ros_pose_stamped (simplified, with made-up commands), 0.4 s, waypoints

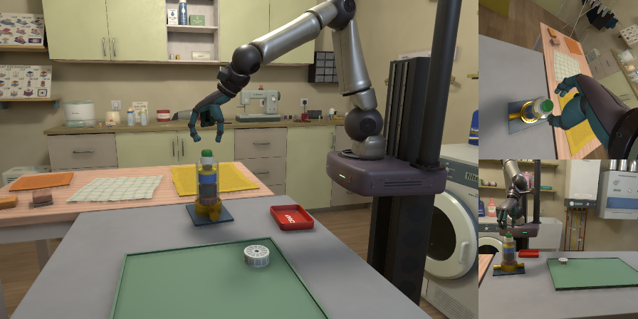R 556 68 1054, -1 0 -100, 91 -42 -1, 50, tips 15 14 124, 23 79 125, 6 79 125, -10 40 66, -21 39 59. Base. Camera 549 941 1187, -9 -97 -22, -100 10 0
pose: {position: {x: 0.5559, y: 0.0683, z: 1.0541}, orientation: {x: -0.843, y: -0.537, z: 0.002, w: 0.003}}
gripper: {position: 0.0497}
thumb: {thumb_x: 0.0151, thumb_y: 0.0143, thumb_z: 0.1242}
index: {index_x: 0.0234, index_y: 0.0787, index_z: 0.1253}
middle: {middle_x: 0.0060, middle_y: 0.0794, middle_z: 0.1250}
ring: {ring_x: -0.0099, ring_y: 0.0401, ring_z: 0.0659}
little: {little_x: -0.0214, little_y: 0.0390, little_z: 0.0595}
base: {forward: 0.0000, left: 0.0000, turn_left: 0.000}

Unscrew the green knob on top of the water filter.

pose: {position: {x: 0.5555, y: 0.0682, z: 1.0294}, orientation: {x: -0.956, y: -0.293, z: 0.003, w: -0.001}}
gripper: {position: 0.0500}
thumb: {thumb_x: 0.0152, thumb_y: 0.0143, thumb_z: 0.1242}
index: {index_x: 0.0234, index_y: 0.0785, index_z: 0.1253}
middle: {middle_x: 0.0059, middle_y: 0.0795, middle_z: 0.1251}
ring: {ring_x: -0.0100, ring_y: 0.0400, ring_z: 0.0668}
little: {little_x: -0.0204, little_y: 0.0390, little_z: 0.0594}
base: {forward: -0.0001, left: -0.0001, turn_left: 0.000}
